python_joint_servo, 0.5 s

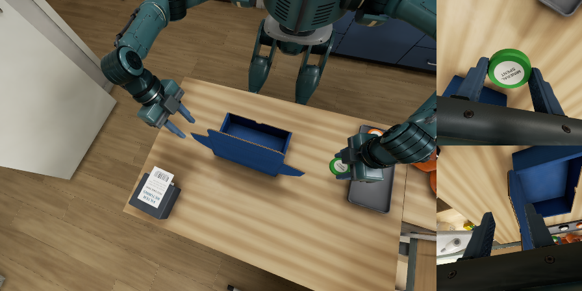R joints 109 27 -95 40 123 -91 -65, 629 -211 1084, 12 46 -88, -99 15 -6, 40. L joints 110 33 -109 66 113 -85 -48, 580 225 975, 3 -12 -99, 98 22 0, 53. Torso joints 317. Base. Camera 795 -3 1583, -27 -20 -94, -32 94 -11
right.servo_j([1.909, 0.475, -1.662, 0.702, 2.146, -1.593, -1.135])
right.gripper.move(0.040)
left.servo_j([1.915, 0.584, -1.899, 1.156, 1.980, -1.484, -0.832])
left.gripper.move(0.053)
torso.move(0.317)
base.move(0.000, 0.000, 0.000)

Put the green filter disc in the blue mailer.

left.servo_j([1.910, 0.338, -1.878, 1.157, 2.015, -1.426, -0.598])
left.gripper.move(0.049)
